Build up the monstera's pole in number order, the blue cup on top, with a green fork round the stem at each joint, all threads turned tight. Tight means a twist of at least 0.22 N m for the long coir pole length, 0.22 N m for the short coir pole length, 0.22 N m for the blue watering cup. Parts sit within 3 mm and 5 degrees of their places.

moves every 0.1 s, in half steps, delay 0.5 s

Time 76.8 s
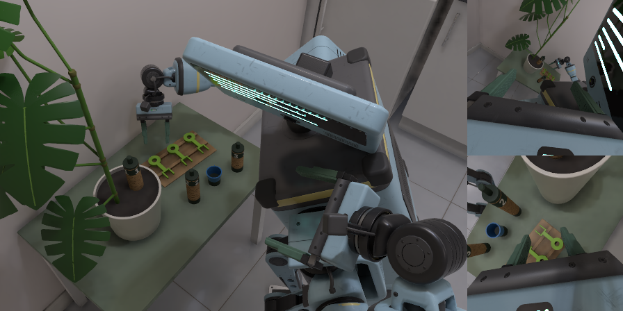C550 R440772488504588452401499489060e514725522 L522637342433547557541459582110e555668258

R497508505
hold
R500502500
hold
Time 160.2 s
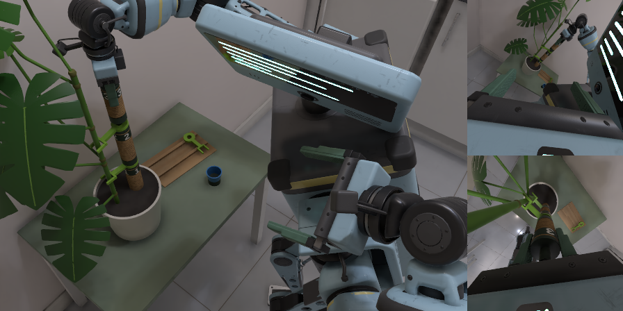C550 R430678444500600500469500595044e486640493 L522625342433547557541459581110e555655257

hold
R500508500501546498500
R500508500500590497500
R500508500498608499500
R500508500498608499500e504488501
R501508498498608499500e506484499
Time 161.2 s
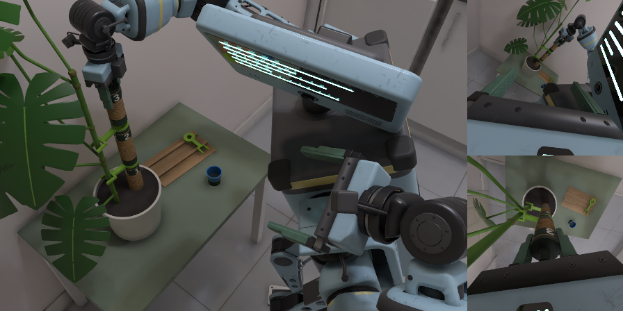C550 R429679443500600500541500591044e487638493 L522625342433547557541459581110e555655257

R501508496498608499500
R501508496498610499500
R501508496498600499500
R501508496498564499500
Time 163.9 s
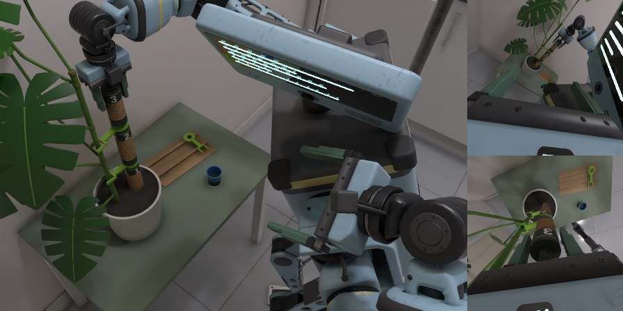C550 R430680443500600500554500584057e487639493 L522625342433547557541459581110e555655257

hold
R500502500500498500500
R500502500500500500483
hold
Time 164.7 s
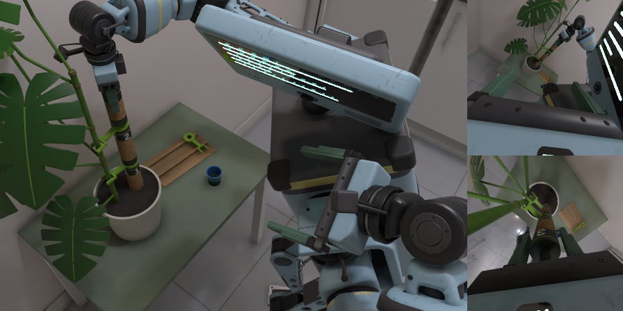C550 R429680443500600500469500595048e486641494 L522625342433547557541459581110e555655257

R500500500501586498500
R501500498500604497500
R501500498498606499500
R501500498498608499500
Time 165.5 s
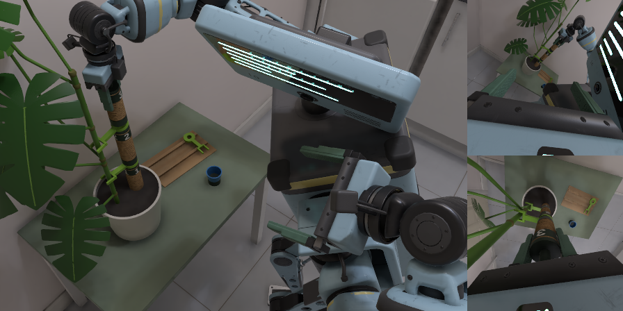C550 R429680443500600500541500591043e487639494 L522625342433547557541459581110e555655257

R500500497498608499500
R500500497498608499500
R500500497498600499500
R500500497498562499500
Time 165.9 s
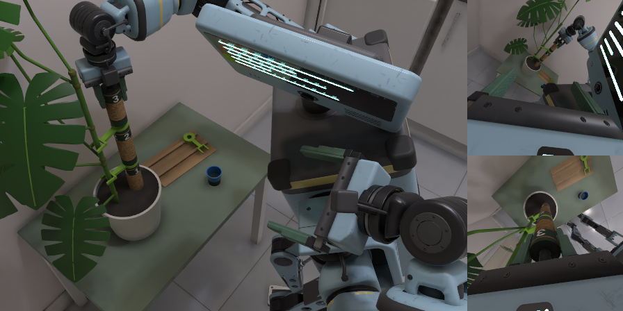C550 R429680444500600501595500532043e488636493 L522625342433547557541459581110e555655257

R500500497500522500513
R500500497500504500500
hold
hold
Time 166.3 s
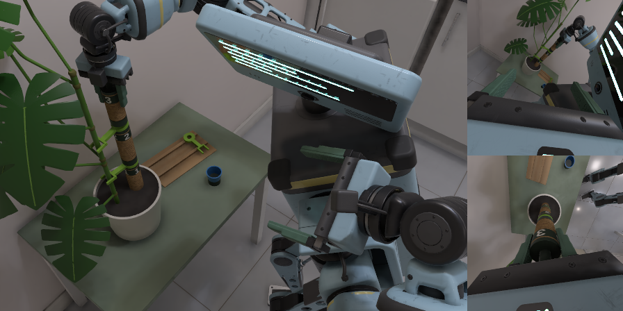C550 R430680444500600500590500456043e489633492 L522625342433547557541459581110e555655257

R502500501500492500500
R499500502500454500500
R499500502500414500500
R500500500500396500500
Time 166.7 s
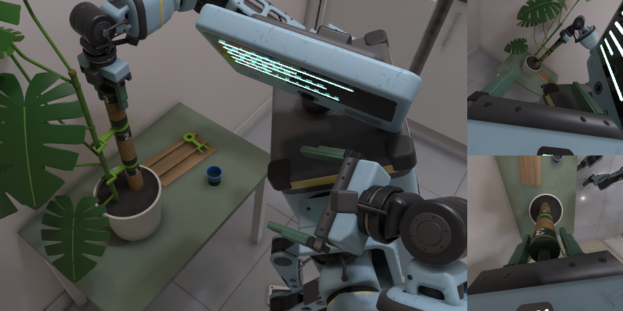C550 R429680443500600500584500447056e489633492 L522625342433547557541459581110e555655257

R500500500500394500500
R500500500500392500500
R500500500502390501500e499506502
R500500500500390503500
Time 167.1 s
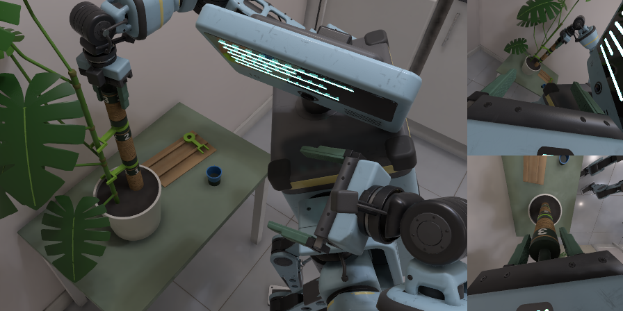C550 R429680443500600500597500478056e488634493 L522625342433547557541459581110e555655257

R500500500500394500500
R500502500500394500500
R500500500500392500500
R499500502500392500500
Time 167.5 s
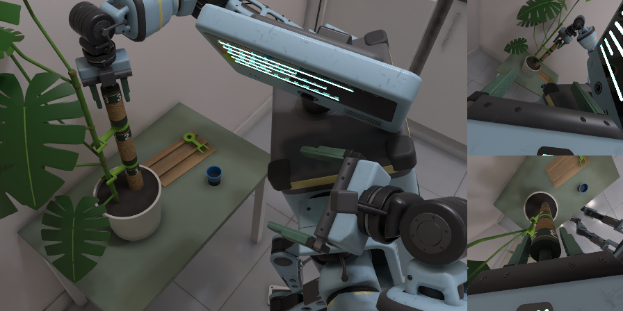C550 R429680443500600500583500556056e487637493 L522625342433547557541459581110e555655257

R500500500499400502500
R500500500500438503500
hold
R500500500500496500500
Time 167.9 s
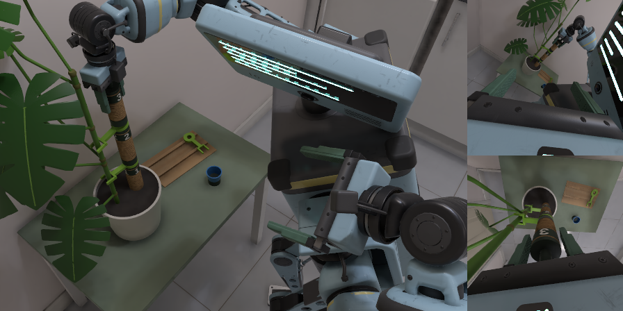C550 R430680443500600500517500599056e486640493 L522625342433547557541459581110e555655257

R500500500500500500484
hold
hold
hold
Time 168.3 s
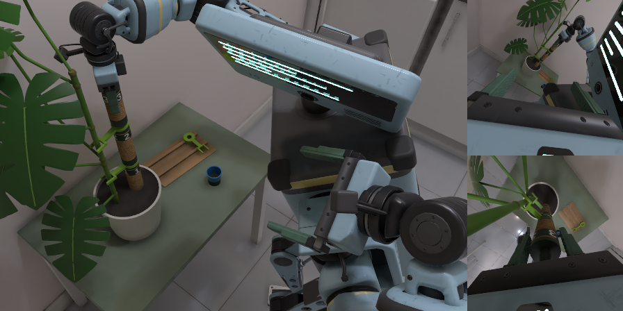C550 R429680443500600500469500595056e486642494 L522625342433547557541459581110e555655257

R500500500500500500495
hold
hold
R500500500498546499500
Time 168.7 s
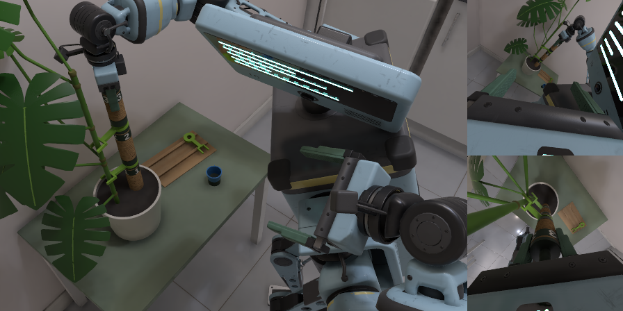C550 R429680443500600500469500595043e486642494 L522625342433547557541459581110e555655257

R500502500500590497500e506488499
R501502498500606497500
R501502498498606499500
R501502498498608499500
R501502498498608499500
R501502498498606499500
R500502497498606499500
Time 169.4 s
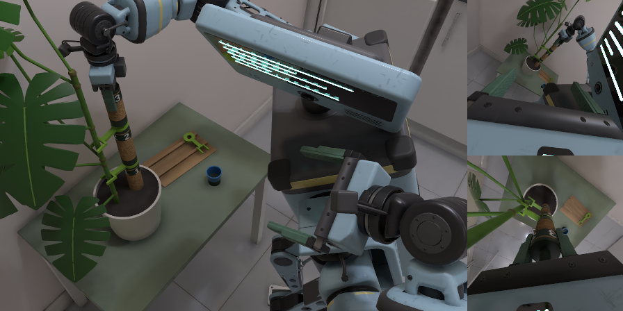C550 R429680443500600501512499599043e487639494 L522625342433547557541459581110e555655257

R500502497498608499500e507486497
R500502497498608499500
R500502497498606499500
R500502497497600500500
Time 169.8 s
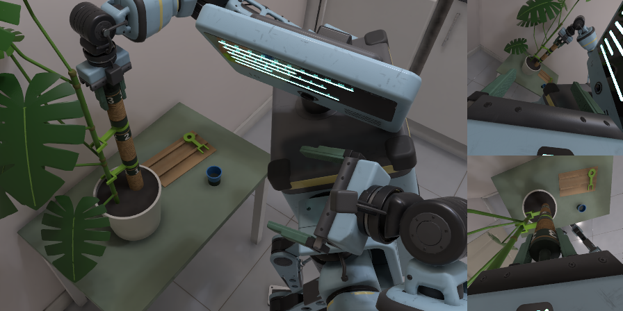C550 R429681444500600501581500559043e487637493 L522625342433547557541459581110e555655257

R500502497498562499500
R500502497498524499513
hold
hold
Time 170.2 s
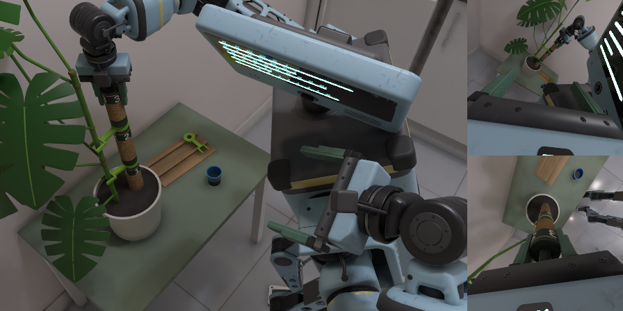C550 R430681444500600501598500482043e488634492 L522625342433547557541459581110e555655257

hold
R500498500500492500500
R500498500500454500500
R500500500499414502500
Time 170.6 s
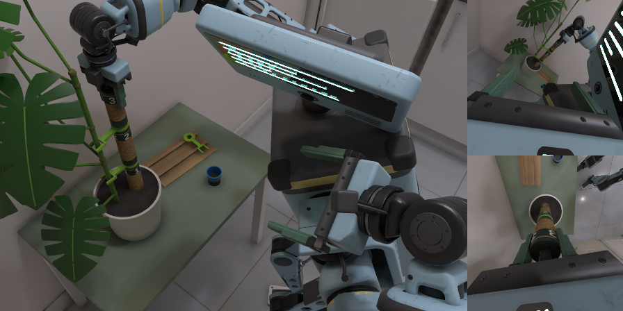C550 R430681443500600500584500446055e489633492 L522625342433547557541459581110e555655257

R499502502499396502500e500508507
R500500503502392501500
R500500500502392501500
R500500500500392500500
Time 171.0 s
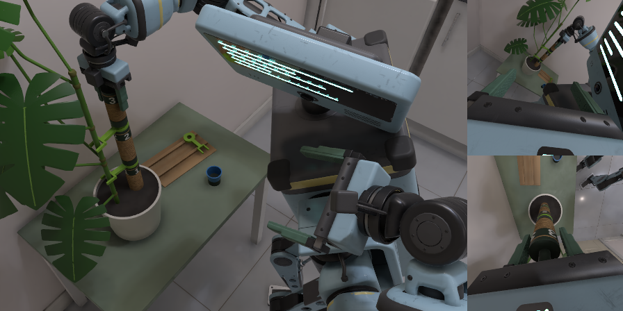C550 R429681443500600500588500452056e488634492 L522625342433547557541459581110e555655257

R499500502500392500500
R500500500500392503500
R500500500499392502500
R500500500500392500500
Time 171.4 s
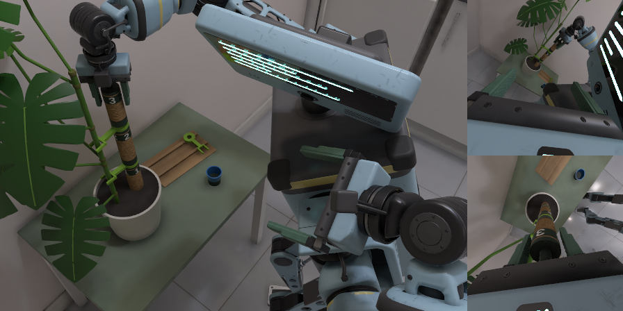C550 R430681443500600500596500528056e488636493 L522625342433547557541459581110e555655257

R500500500502392501500
R500500500500398503500
R500500500500438500500e502500501
hold
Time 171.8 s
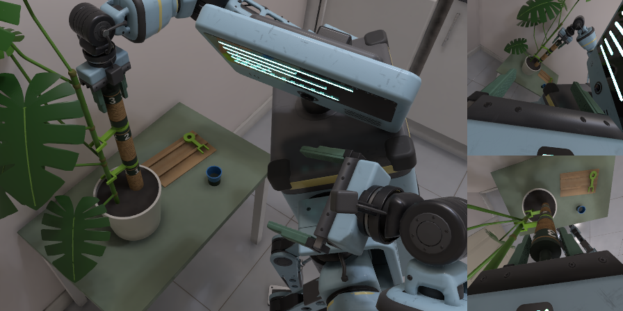C550 R429681443500600500545500589056e486640494 L522625342433547557541459581110e555655257

R500500500500498500500
R500500500500500500484
hold
hold
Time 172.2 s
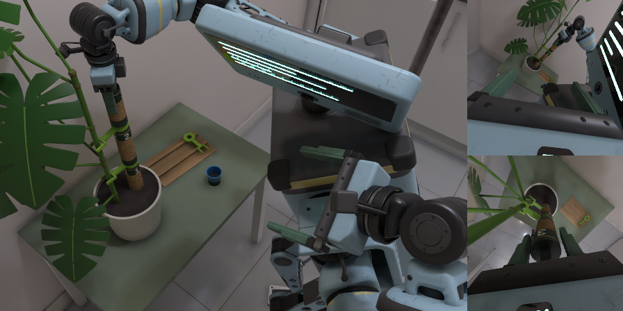C550 R430681443500600500472500596056e486641494 L522625342433547557541459581110e555655257

hold
R500500500500508500495
R500500500500546500500
R500500500500586500500
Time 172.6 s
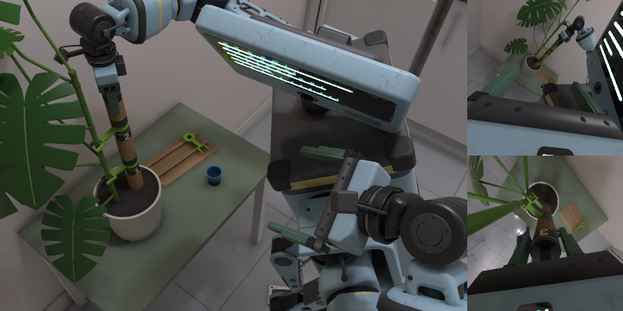C550 R429681443500600500469500595048e486641494 L522625342433547557541459581110e555655257

R501500498500604500500
R501500498498606499500
R501500498498608499500
R501500498498608499500
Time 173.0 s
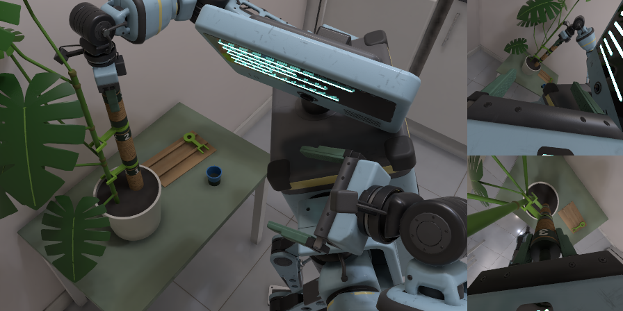C550 R429681443500600500475500597043e486641494 L522625342433547557541459581110e555655257

R501500498498608499500
R500500497498608499500e507484497
R500500497498608499500
R500500497498608499500
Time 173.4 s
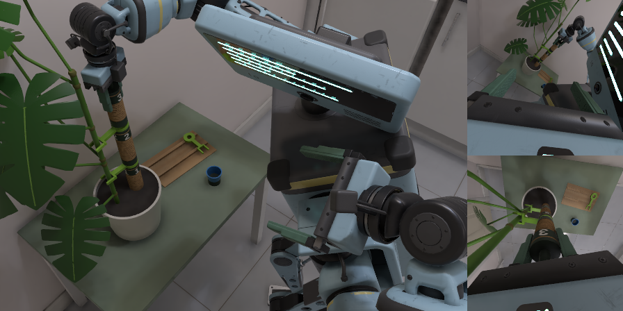C550 R429681444500600500550500587043e487639494 L522625342433547557541459581110e555655257

R500500497498608499500
R500500497498600499500
R500500497498562499500
R500500497498522499513
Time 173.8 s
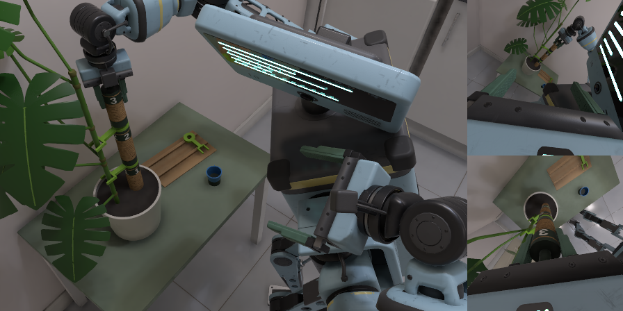C550 R429681444500600501597500523043e488636493 L522625342433547557541459581110e555655257

hold
hold
hold
R500500500500500500500
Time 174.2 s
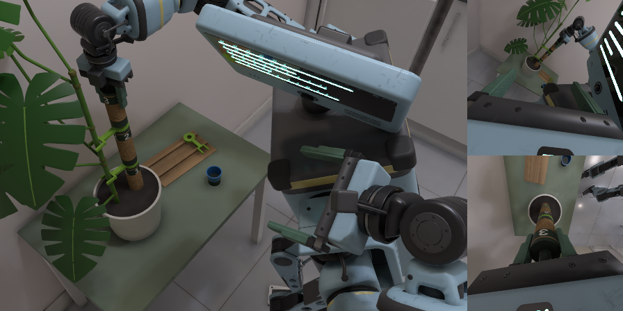C550 R430681444500600501587500451043e489634493 L522625342433547557541459581110e555655257

hold
hold
R500500500500454500500
R502500501500410500500
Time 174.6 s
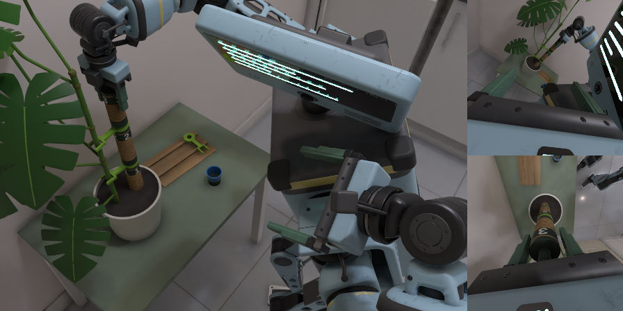C550 R429681443500600500585500447056e489634492 L522625342433547557541459581110e555655257

R500502503500394500500e498508503
R499500502500392503500
R500500500500392503500
R500500500500392500500
R499500502500394500500
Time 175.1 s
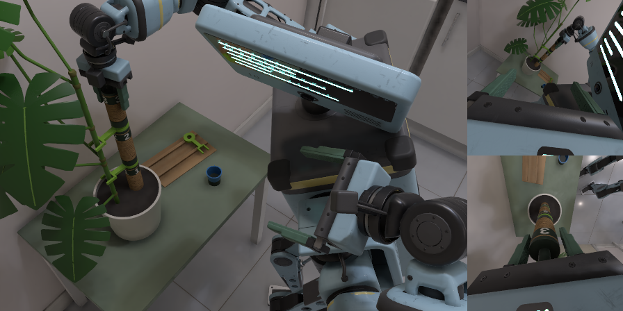C550 R430681443500600500597500477056e488635493 L522625342433547557541459581110e555655257

R499500502502392501500
R500500500502394501500
R500500500500392500500
R500500500500392500500
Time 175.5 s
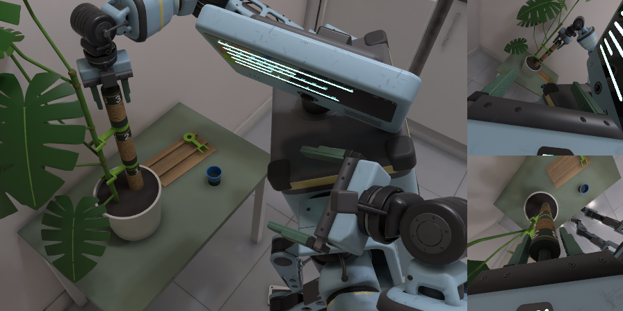C550 R430681443500600500583500556056e487638494 L522625342433547557541459581110e555655257

R500500500499400502500
R500500500500436500500e502500501
hold
hold
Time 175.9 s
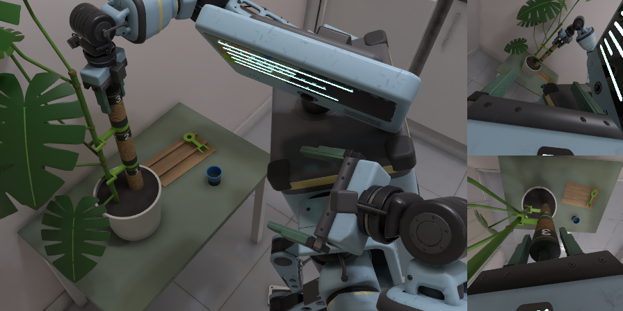C550 R430681443501600500516500599056e486641494 L522625342433547557541459581110e555655257

R500500500500500500484
hold
hold
R500500500500502500494
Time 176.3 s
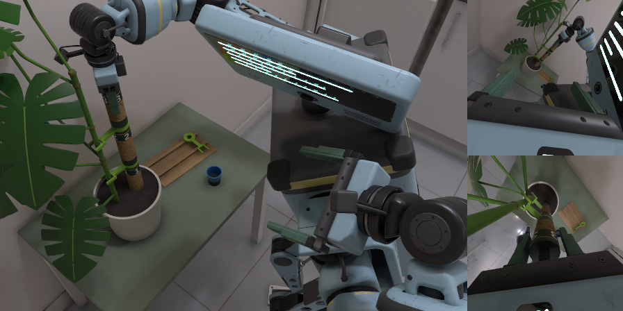C550 R429681443500600500469500595056e486641494 L522625342433547557541459581110e555655257

R500500500500508500500
R500500500500546500500
R500500500500586500500
R500502500500604500500
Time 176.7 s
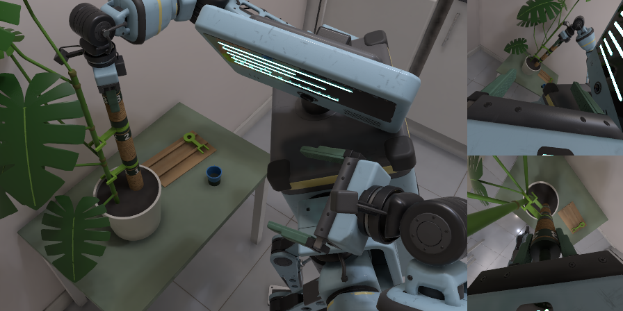C550 R429681443500600500468500595044e486641494 L522625342433547557541459581110e555655257

R500502500500606500500
R500502500498608499500
R500502500498608499500
R500502500498608499500
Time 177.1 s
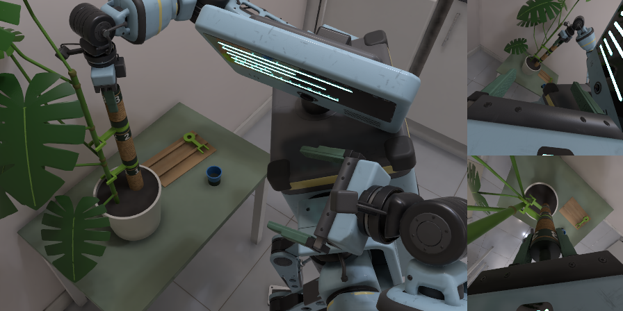C550 R429681443500600500502500600043e486641494 L522625342433547557541459581110e555655257

R500502500498608499500e507480497
R501502498498608499500
R501502498498608499500
R500502500498608499500
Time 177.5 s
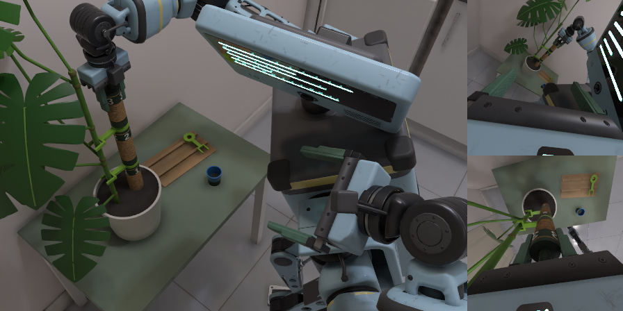C550 R429681444500600501574500567043e487639494 L522625342433547557541459581110e555655257

R498502499498600499500
R498502499498562499500
R498502499498522499513
hold
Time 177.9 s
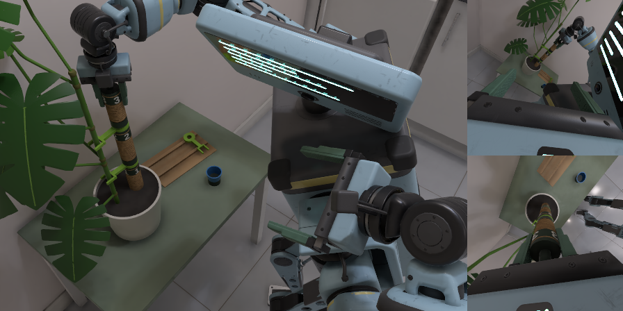C550 R429681444500600501600500492043e488635493 L522625342433547557541459581110e555655257

R500500500
hold
R502498501500492500500
R500500500500454500500
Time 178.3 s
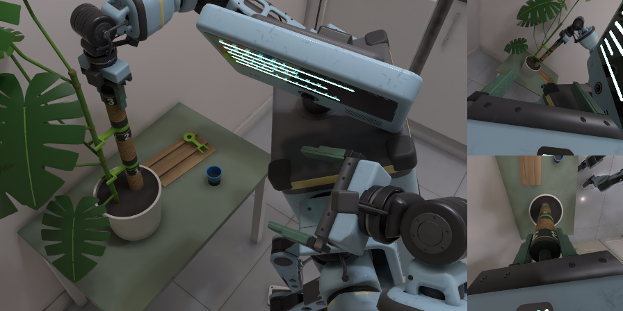C550 R429682444500600501585500447050e489633492 L522625342433547557541459581110e555655257

R500502500500414500500
R500500500499398502500
R500498500500392503500
R500500500502392501500
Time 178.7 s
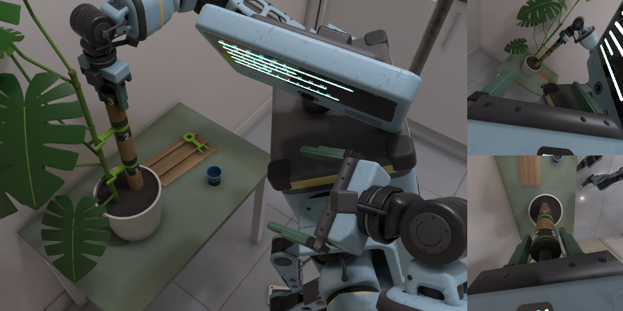C550 R430682444500600500586500449056e489633493 L522625342433547557541459581110e555655257

R500500500500392500500
R500500500500394500500
R499500502500392503500e498508503
R500500500500392503500
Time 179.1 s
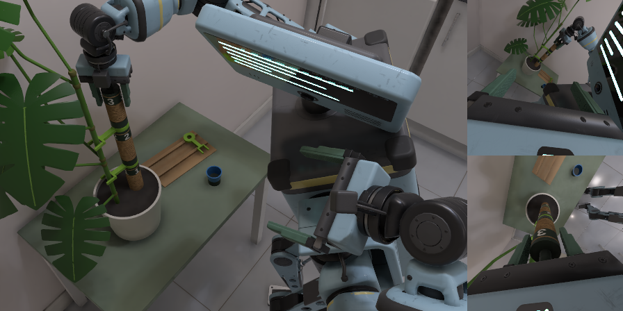C550 R430682444500600500598500518056e488637494 L522625342433547557541459581110e555655257

R500500500500394500500
R500500500500394500500
R498500499500400500500
R500500500500438500500
